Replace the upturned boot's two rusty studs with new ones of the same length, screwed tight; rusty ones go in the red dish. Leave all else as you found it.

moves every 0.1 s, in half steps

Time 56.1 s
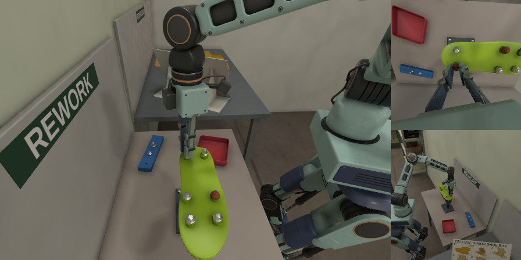C536 R494586350501600499539499408017e573489324

R500500500500390500500e501472534
R500500500500392500500
R500500500500390500500e500476535
R500498500500390500500
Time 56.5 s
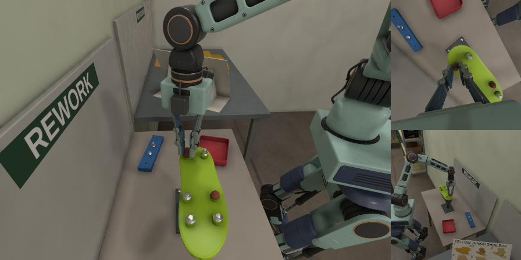C536 R495586350501600499598499479017e573483332

R500498500501392501500e500478535
R500496500500390500500
R500496500500390500500e498482534
R499496501499392501500
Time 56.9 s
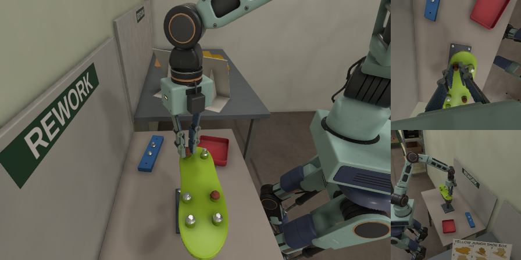C536 R495586350501600500587499549017e573478340

R500496500499392501500e500486533
R500496500500426500500
R499498499500468500500
hold
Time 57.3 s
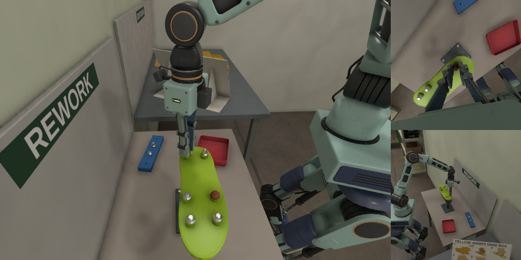C536 R495585350501600499539500592017e572476345

hold
R500490500500506500500
R501480501500510500500
R503468506501518501500
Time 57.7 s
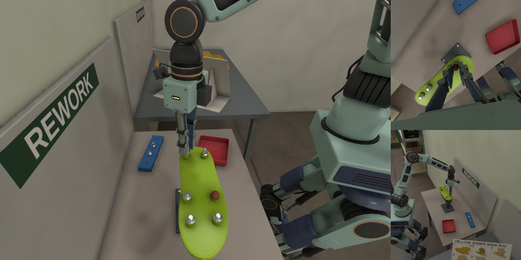C536 R495583350501600499542500591017e573476345

R506460511500526503500
R512466528499530507500
R520478546500532511500
R526492560501532514500e548470525
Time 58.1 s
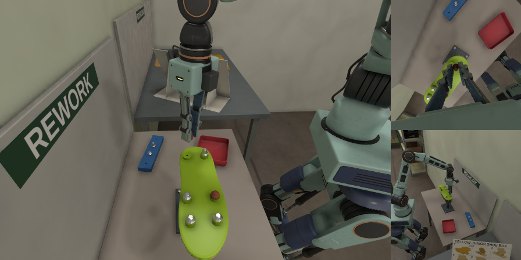C536 R497576356495600500561503579017e581471349

R529504565499530516500e545472528
R530516568498532514500e538478533
R528526570496534513500e527484530
R527534565496534510500e514492521
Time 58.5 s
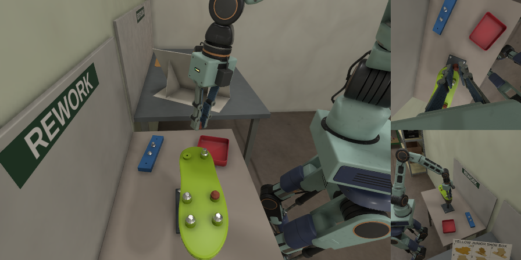C536 R503579371484599500578513562017e589466356

R527540565496534507500e501496514
R525546564496534504500e485502508
R524550563496534502500e475506504
R524556560494534500500e465512503
